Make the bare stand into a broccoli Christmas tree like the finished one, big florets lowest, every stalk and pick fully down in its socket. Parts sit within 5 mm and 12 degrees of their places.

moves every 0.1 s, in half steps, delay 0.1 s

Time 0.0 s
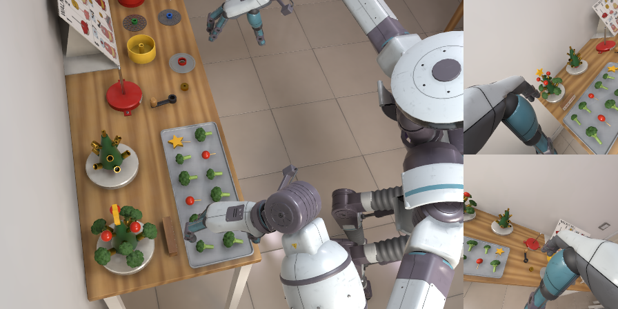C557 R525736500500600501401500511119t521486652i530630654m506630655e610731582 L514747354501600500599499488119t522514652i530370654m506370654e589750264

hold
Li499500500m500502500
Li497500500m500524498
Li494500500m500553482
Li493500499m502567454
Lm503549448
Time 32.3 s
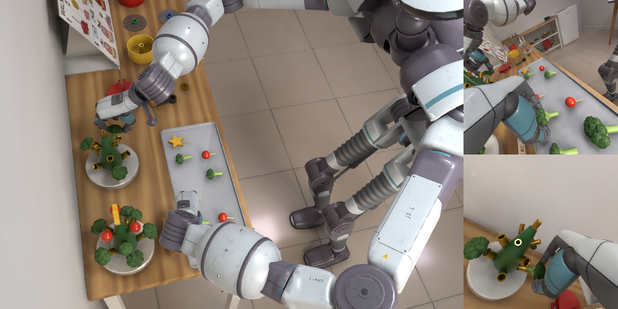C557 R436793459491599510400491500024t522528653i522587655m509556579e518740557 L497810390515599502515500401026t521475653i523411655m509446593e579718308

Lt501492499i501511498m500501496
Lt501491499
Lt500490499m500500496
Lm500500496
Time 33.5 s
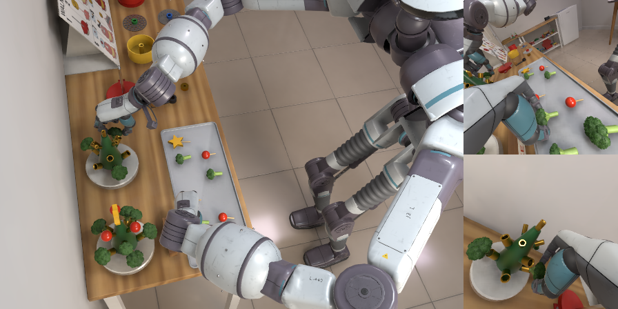C557 R436795457491599510400491500024t522527653i522588655m509556579e518741556 L497810390515599502515500401023t522474653i522414655m509446580e579718308

Rt500499500i500501500 L500498500m500499499
Ri500501500 L497490501
R500500500t501497500i500503500 L495478502501496503500
R500492500500498500500t501493500i499507500m500499504 L487464505500494504500
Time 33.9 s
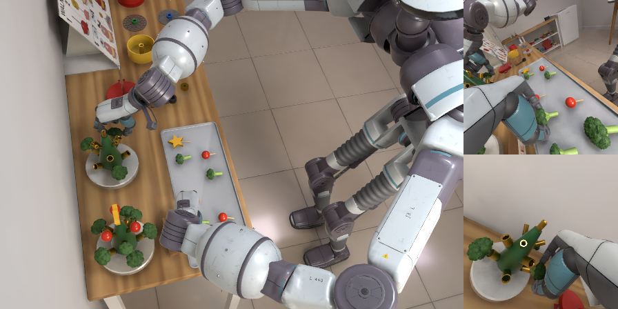C557 R435795457491599510400491500027t521525654i522590655m509556579e518742556 L497809391514599502515500401024t522474653i522414655m509445579e579717308

R501484503500496500500t501493500m500498509 L476454510502492505500
R505474504498494499500t500496500m500498509 L463446515503492508500e490476502
R507468505498494499500m500499509 L451444519502490510500e487474505
R509458504498490499500m500500506 L437436522502486512500e481470509
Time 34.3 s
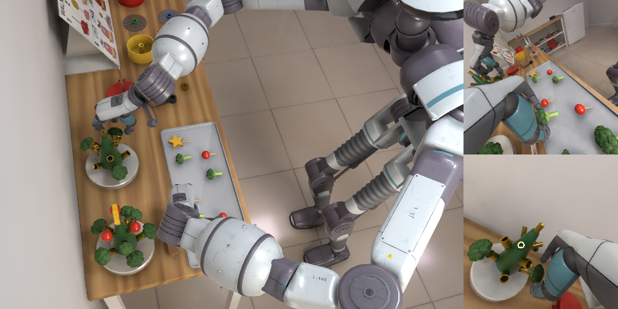C557 R436792457491599510400491498036t522519653i521596655m509554586e518740557 L492801392511599504520502402024t522474653i522414655m509444579e579714308

R512450503496486498500 L425434523504484512500e474476515
R520446498494480498500i500501500e506470533 L411432526505482515500e467476521
R528440490494476498500e506468533 L401436530504480517500e461478527
R539440479493470497500m500500501e507472529 L391446533503478519500e455482535
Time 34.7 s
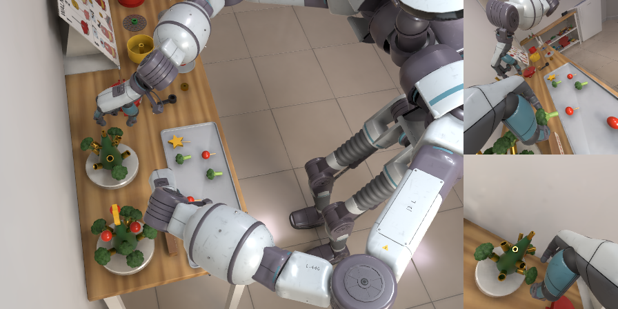C557 R439782458491599506401491488036t522519653i521597655m509554592e519736562 L476787397501600507531506405024t522474653i522414655m509444579e573709311

R551448465492462494500e507480525 L387464538503480519500e447490545
R560458449492458494500e504484517 L384480539501480518500e441496554
R570472436490456492500e500492504 L385496541501482518500e441504560
R577484424490454492500e496500494 L394512543500484515500e442510562
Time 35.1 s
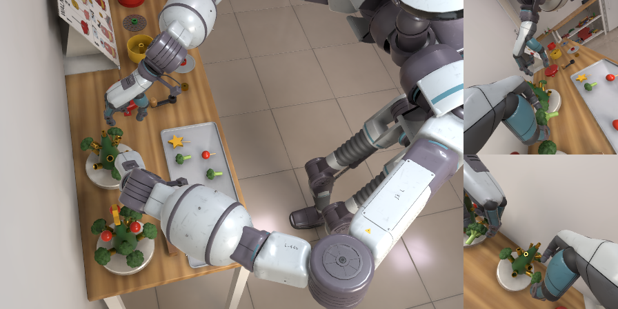C557 R451770449493600499408493460036t522519653i521597655m509554593e520731567 L450779405488599507545512411024t522474653i522414655m509444579e559707323

R581492414491454490500e492504482 L405520541501486513500e446514562
R586506408493454491500e487512469 L419528538499486513500
R588510402493454491500e483516458 L427526535499488513500
R590522399494456489500e480522449 L439532533498490510500
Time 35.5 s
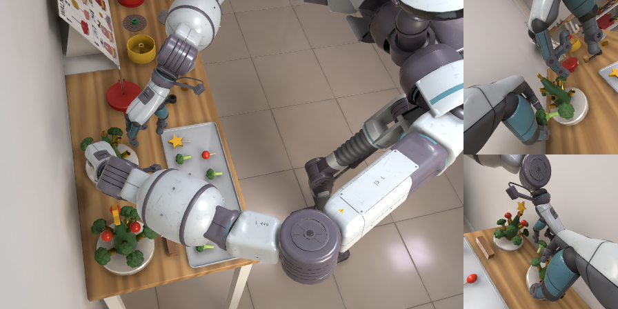C557 R466769434499600493423495436036t522519653i521597655m509554593e518731564 L432782413480598506551516416024t522474653i522414655m509444579e550709333

R588530398494458489500e480526440 L449532529499492508500
R586534397496458490500e480528433 L458526524499494508500
R587542400496460490500e481532425 L470526520500494506500
R587544400498460490500e483534420 L480522518500494506500
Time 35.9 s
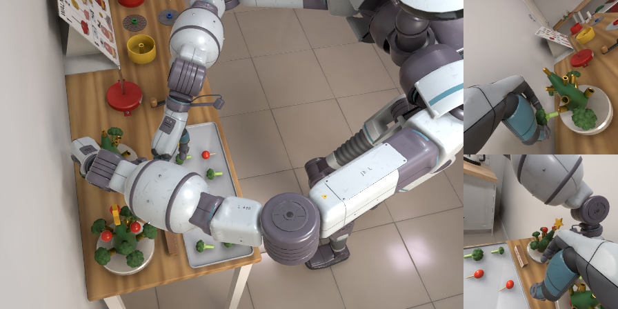C557 R485774413508599491446497416036t522519653i521597655m509554593e514736552 L420787419475597505555518419024t522474653i522414655m509444579e544713343

R584548403498462490500e488534415 L488514512500494506500
R583554404498464490500e491536412 L495508507
R579560407499464491500e494538411 L499504502
R572558420499466491500e498536415 L500504500
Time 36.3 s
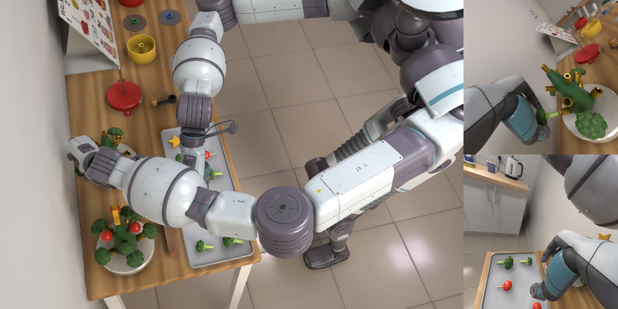C557 R505786391518598494474499403036t522519653i521597655m509554593e511745529 L417790422471596503557520421024t522474653i522414655m509444579e542714347

R561554432499472493500
R546544452500478496500
R534538471500484496500
R517520485
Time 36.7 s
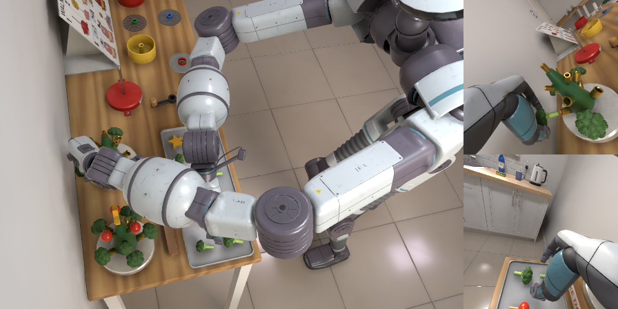C557 R516795379523597499492500400036t522519653i521597655m509554593e512750518 L417791421471596503557520421024t522474653i522414655m509444579e542714347

hold
R500500500500500500500
hold
hold
hold
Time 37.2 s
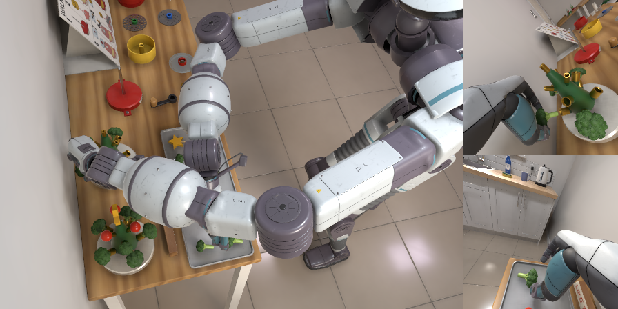C557 R519798377524597499496500400036t522519653i521597655m509554593e512751516 L417791422471596503557520421024t522474653i522414655m509444579e542714347

hold
Re493482501
Re481458503
Re475438503
R500500500e474434500
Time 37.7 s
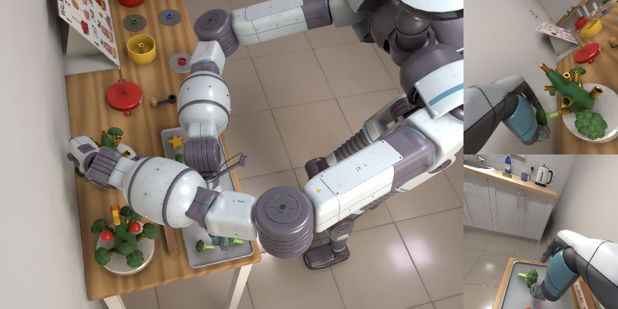C557 R518798377524597499496500400036t522519653i521597655m509554593e510747516 L417791422471596503557520421024t522474653i522414655m509444579e542713347

Re475432498
Re477434497
Re481434494
Re482432491
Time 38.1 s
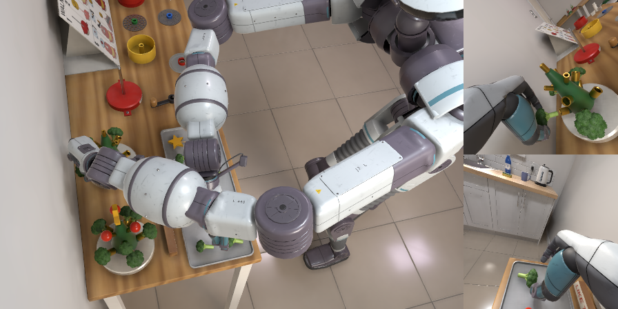C557 R519798377524597499496501400036t522519653i521597655m509554593e504730516 L417791422471596503557520421024t522474653i522414655m509444579e542714347

Re485432489
Re486434486
Re490444487
hold
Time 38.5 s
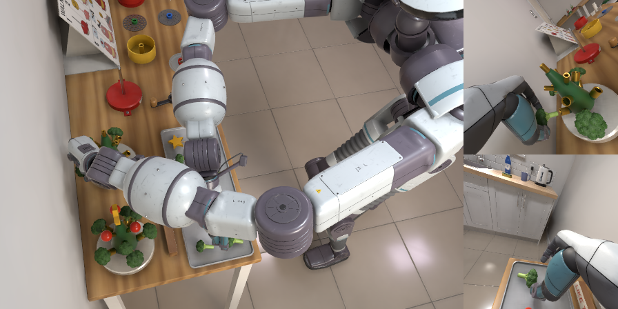C557 R519798377525597499496500400036t522519653i521597655m509554593e502719514 L417791422471596503557520421024t522474653i522414655m509444579e542714347

hold
hold
R500502500
R503516499 L502502501
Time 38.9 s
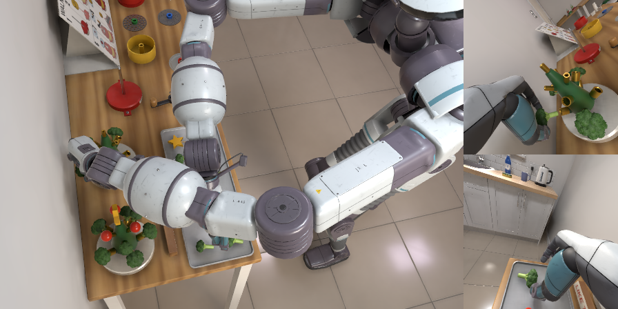C557 R519798377525597499496500400036t522519653i521597655m509554593e501716513 L417791422471596503557520420024t522474653i522414655m509444579e542714347

R506532500499498502500 L503504503498502499500
R509540499 L504506506
R509540499t500502500i500498500e503518493 L504506506
R509534499t500505500i501494500 L506508507
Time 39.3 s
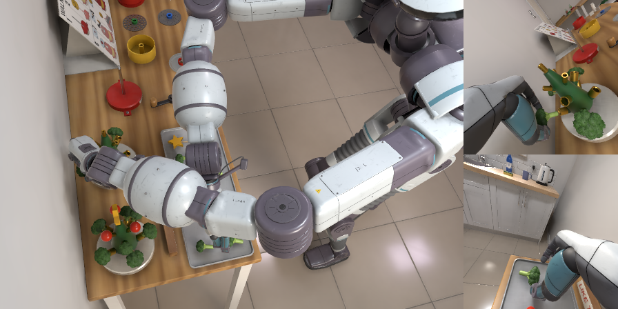C557 R520804377524597499497500400036t522519653i521597655m509554593e502720512 L418792422472596503557519420024t522474653i522414655m509444579e542714347

R506524500t500505500 L508508508
R504516500t500505500i501494500 L508508508
R502510501t500504500i501494500 L506508507t499492499i501509498
Rt500504500i501494500 L505506504
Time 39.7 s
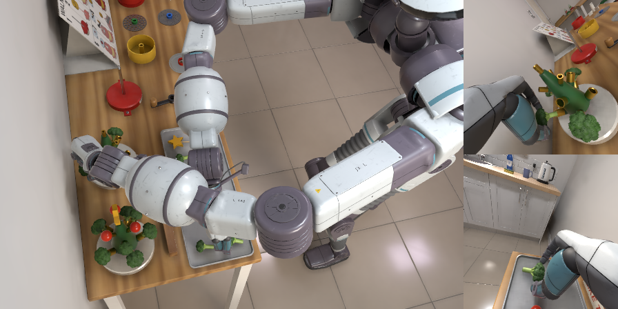C557 R521809377524597499497500400029t522524654i522591655m509554593e502722511 L419793424471596503557519420024t522474653i522414655m509444579e542714347

R500502500t500504500i500499500
Rt500503499i500496499m500500499
Rt500506498i500493498m500500497 L500500500
Rt500509498i501489498m500499496
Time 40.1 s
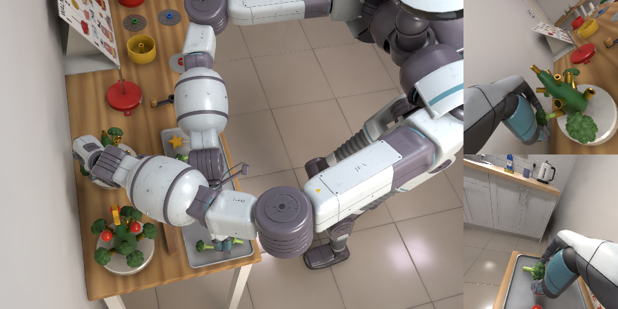C557 R521810377524597499497500400025t522526653i522588655m509554592e502722511 L419794424472596503557519420025t521474653i522415654m509444579e542714347

Ri501491498m500500496
Ri501491499m500500496
Rm500500496
Rt501509499m500500496
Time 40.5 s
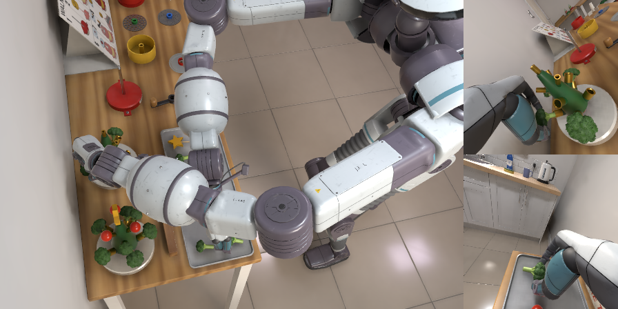C557 R521810377524597499497500400023t521527653i522586655m509554587e503722511 L419794424472596503557519420025t521474653i522415654m509444579e542714347

Lt501491499
Rm500500496 L500502500
R499494502500508500500 L503506503
R497486503502516501500m500500496 L508510508t501493499i501506499
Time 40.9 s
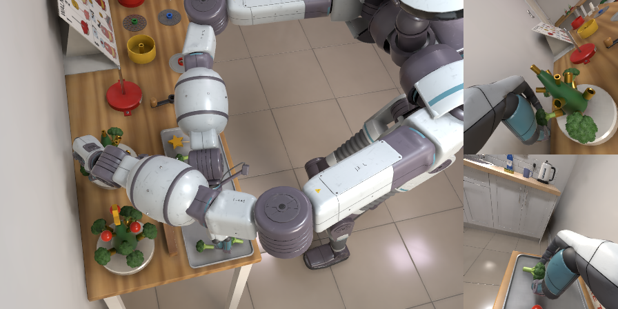C557 R521810377524597499496500400023t522527653i522587655m509554583e503722511 L419794424472596503557519420025t521474653i522415654m509444579e542714347

R490478509503526503500 L508508508t500498500i500502500
R482472517502536505500m500501498 L505504504t499500500i500499500
R473460528502544505500e498472540 Lt500501500
R467452538502550505500e502482548 Lt500501500
